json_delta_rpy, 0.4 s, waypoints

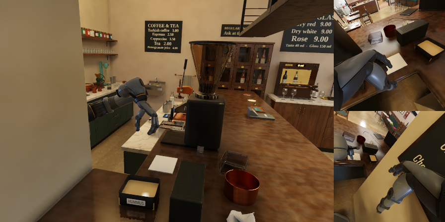R 369 -2 471, 0 0 -100, 100 0 0, 96, tips 17 -13 122, 29 106 124, 6 107 125, -18 107 121. L 614 293 136, 14 -34 -93, -73 -67 14, 41, tips 17 -18 123, 26 -76 124, 6 -76 124, -15 -76 121. Camera 1359 -63 477, -81 52 -29, 53 85 4

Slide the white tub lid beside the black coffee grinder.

{"right": {"position": {"x": 1.4, "y": -0.4, "z": -0.3}, "rotation": {"roll": 0.0, "pitch": 0.1, "yaw": 0.0}}, "left": {"position": {"x": 86.2, "y": 19.3, "z": -69.0}, "rotation": {"roll": 17.7, "pitch": 5.8, "yaw": 0.2}, "thumb": {"thumb_x": 0.1, "thumb_y": 0.3, "thumb_z": 0.0}, "index": {"index_x": -0.2, "index_y": 0.2, "index_z": -0.3}, "middle": {"middle_x": 0.0, "middle_y": 0.5, "middle_z": -0.3}, "ring": {"ring_x": -0.5, "ring_y": -0.3, "ring_z": 0.0}}}
